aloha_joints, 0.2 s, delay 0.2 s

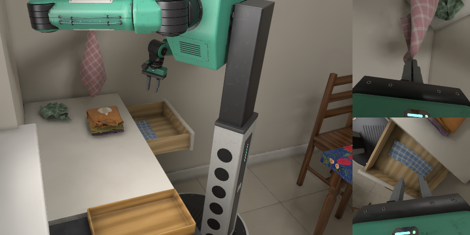R joints 31 35 -74 126 34 -96 -20, 352 -100 938, 10 2 -100, 98 16 10, 33. L joints 85 28 -89 117 40 -83 -92, 611 23 1225, 71 -12 -69, 10 99 -7, 2. Torso joints 837. Base. Camera -456 1192 1633, 40 -78 -49, -87 -49 7
[1.484, 0.483, -1.545, 2.040, 0.697, -1.454, -1.611, 0.02, 0.536, 0.613, -1.285, 2.195, 0.594, -1.673, -0.358, 0.30, 0.837, 0.000, 0.000, 0.000]

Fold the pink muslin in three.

[1.490, 0.522, -1.574, 2.209, 0.652, -1.503, -1.602, 0.00, 0.536, 0.613, -1.284, 2.195, 0.595, -1.673, -0.358, 0.30, 0.837, 0.000, 0.000, 0.000]
